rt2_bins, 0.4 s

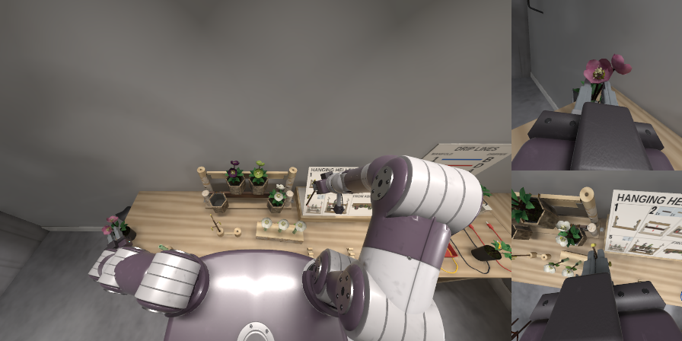R 408 -255 1208, 48 13 -87, 27 -96 0, 5. L 304 714 951, 76 65 0, 65 -75 16, 22. Base. Head 0 52. Camera 16 3 1812, 62 0 -78, 0 -100 0

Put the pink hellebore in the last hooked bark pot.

0 128 128 128 128 128 128 255 132 131 129 128 128 128 196 128 128 128 128 128
